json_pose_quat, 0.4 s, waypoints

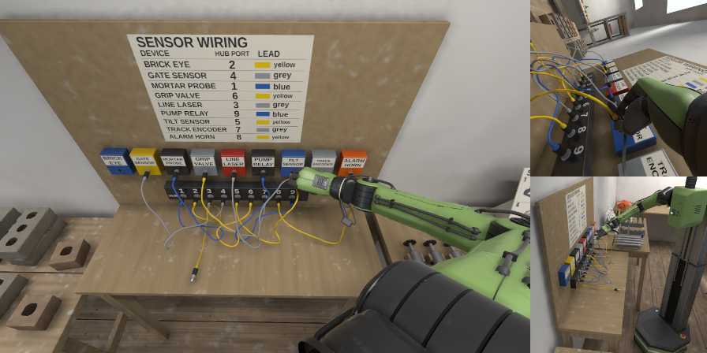R 491 -412 1067, 76 -9 -65, 50 72 48, 1, tips 9 35 124, 17 57 126, 6 45 63, -10 43 56. Base. Head -34 46. Camera 116 -46 1625, 58 -39 -72, -56 -83 0
{"arm": {"position": [0.491, -0.412, 1.067], "rotation": [0.404, 0.353, 0.836, 0.116], "gripper": 0.001, "thumb": [0.009, 0.035, 0.124], "index": [0.017, 0.057, 0.126], "middle": [0.006, 0.045, 0.063], "ring": [-0.010, 0.043, 0.056]}, "base": [0.000, 0.000, 0.000], "head": [-0.599, 0.800]}

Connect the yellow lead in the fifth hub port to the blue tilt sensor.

{"arm": {"position": [0.499, -0.413, 1.065], "rotation": [0.381, 0.416, 0.821, 0.081], "gripper": 0.000, "thumb": [0.019, 0.071, 0.106], "index": [0.023, 0.022, 0.105], "middle": [0.006, 0.045, 0.062], "ring": [-0.010, 0.042, 0.056]}, "base": [0.000, 0.000, -0.001], "head": [-0.595, 0.798]}
